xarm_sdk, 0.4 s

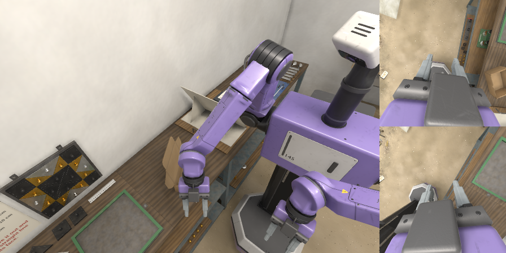R 484 -221 314, 34 27 -90, 62 -79 0, 50. L 403 24 314, 44 -1 -90, -2 -100 0, 50. Base. Camera 645 -35 976, -49 -50 -72, -64 76 -9
right.set_servo_cartesian([484.3, -220.8, 313.9, 180.0, -25.5, 38.2])
right.set_gripper_position(456)
left.set_servo_cartesian([403.2, 23.6, 313.9, 179.9, -26.0, -0.9])
left.set_gripper_position(451)
base.move(0.0, 0.0, 0.0)

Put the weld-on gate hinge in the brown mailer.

right.set_servo_cartesian([487.5, -220.7, 312.3, 180.1, -25.3, 38.2])
left.set_servo_cartesian([406.4, 23.8, 312.5, 179.9, -25.7, -0.9])
base.move(0.7, 0.0, -2.1)
